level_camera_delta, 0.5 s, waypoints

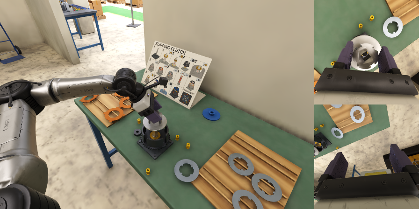R 320 177 109, 0 100 0, 52 0 -86, 94. L -4 414 430, 58 81 0, -1 0 -100, 56. Base. Camera 613, 0 65 76, 100 0 0

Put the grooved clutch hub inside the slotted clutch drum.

R500500500 L500531501500500500488 B500500500
